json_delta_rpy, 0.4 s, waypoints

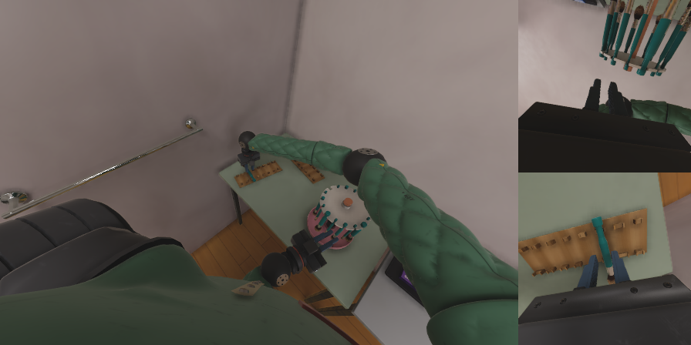R 711 330 821, 0 -1 -100, -76 65 0, 25. L 403 -109 1001, 75 -66 0, 66 75 0, 16. Base. Camera 130 32 1566, 59 24 -77, 38 -92 0

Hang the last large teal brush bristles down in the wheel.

{"right": {"position": {"x": -4.2, "y": -3.8, "z": -34.0}, "rotation": {"roll": 0.4, "pitch": 0.1, "yaw": 1.0}}, "left": {"position": {"x": -0.1, "y": 0.2, "z": 0.1}}, "base": {"forward": 0.0, "left": 0.1, "turn_left": 0.0}}
